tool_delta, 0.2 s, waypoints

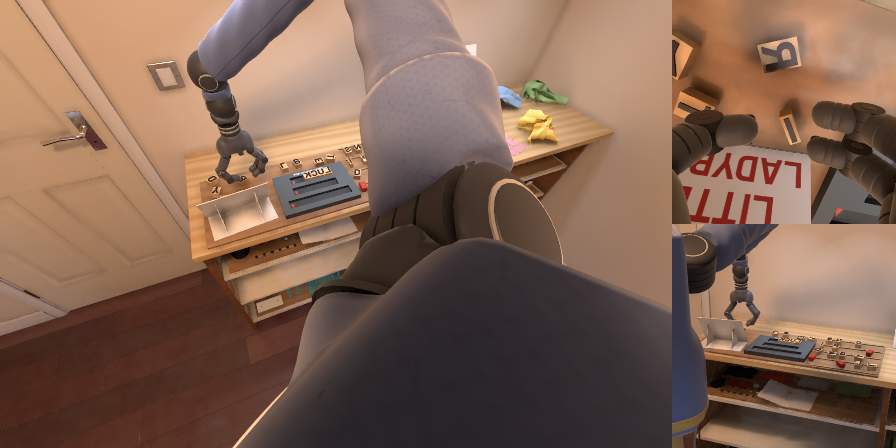R -312 633 718, 0 100 1, 83 0 55, 38, tips 0 -31 159, 15 30 160, -15 29 160. Base. Head -59 51. Camera 707, 0 78 63, 100 0 0

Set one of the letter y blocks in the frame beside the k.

R517455500501500453500t500501500i500499500m500500500 B500500500 E501500
